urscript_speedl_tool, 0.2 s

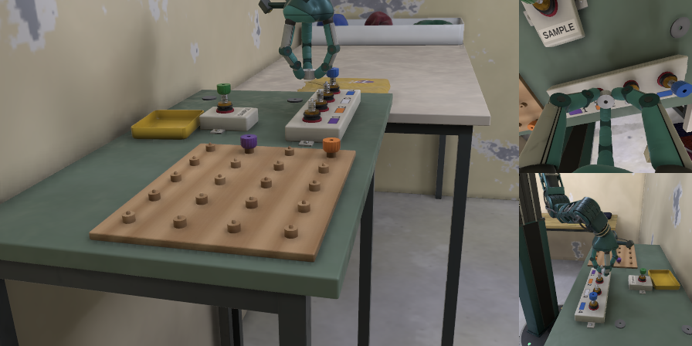R 87 191 1094, 0 100 0, 87 0 50, 22, tips 0 -19 152, 17 10 152, -17 10 152. Base. Camera 292, -1 34 94, 100 4 0

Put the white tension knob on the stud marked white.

speedl(in_tool([0.047, 0.147, 0.001, 0.00, 0.00, -0.45]), a=5)
rq_move(243)
set_thumb([0.000, 0.000, 0.000])
set_index([-0.005, 0.000, 0.000])
set_middle([0.004, -0.005, -0.001])
set_base([0.000, 0.000, 0.00])
